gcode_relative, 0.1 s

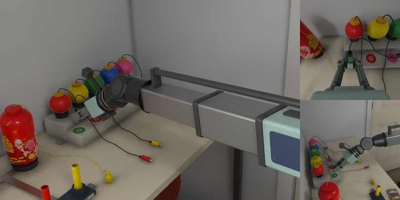R 986 -212 98, 84 0 -55, 0 -100 0, 11. Camera 93 625 733, 54 -71 -45, -81 -58 -6

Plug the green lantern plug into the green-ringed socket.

G91 G1 X0.1 Y-0.1 Z-5.6 A0.0 B0.0 C0.0 S0.0
